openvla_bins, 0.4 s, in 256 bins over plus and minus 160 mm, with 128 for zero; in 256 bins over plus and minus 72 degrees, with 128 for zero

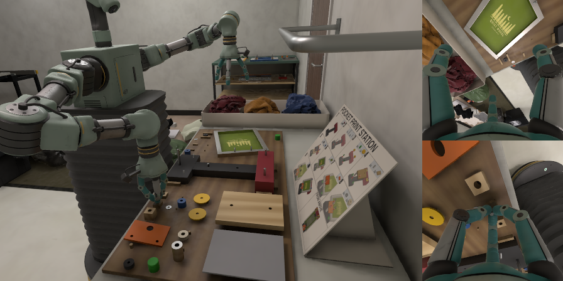R -170 176 829, 5 92 39, -41 -33 85, 3, tips 0 -11 146, 7 4 146, -8 5 146. L 90 -283 1224, 5 92 39, -20 39 -90, 142, tips 0 82 147, 71 -41 147, -71 -41 147. Base. Camera 521, -6 -92 -39

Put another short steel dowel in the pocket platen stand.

128 124 127 128 128 128 0 128 129 127 127 127 127 130 127 127 128 128 128 128 128 128 255 128 128 128 128 128 128 128 128 128 128 128 128
